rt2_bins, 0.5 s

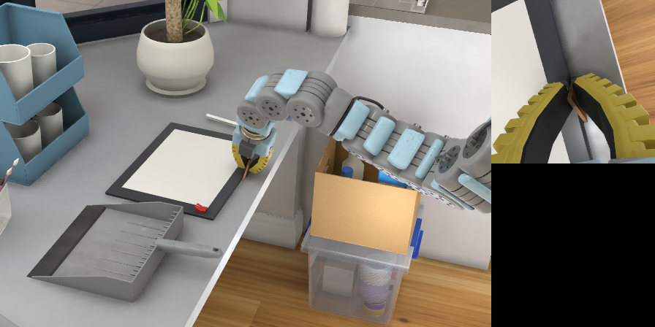R 688 -282 848, 19 -36 -92, -97 5 -22, 4. Camera 238 1184 1826, 25 -81 -54, -95 -31 2

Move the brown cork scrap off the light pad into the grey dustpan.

0 128 128 140 128 128 128 255
